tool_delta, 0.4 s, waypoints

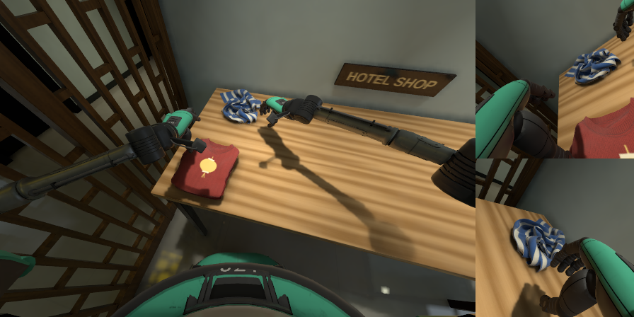R 119 429 526, -15 94 30, -39 -34 86, 46, tips 14 16 124, 21 77 125, 4 77 125, -13 78 121, -27 79 110. L -149 379 388, 5 91 41, -13 41 -90, 96, tips 16 12 123, 21 -102 125, 4 -106 126, -13 -107 122, -28 -104 102. Base. Head 0 48. Camera 1323, 0 80 60, 100 0 0

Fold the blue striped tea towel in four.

R488553527500501493501t500500500i500500500m500500500r500500500l500500500 L500500500t500500500i500497499m500500500r501500500l500500500 B500500500
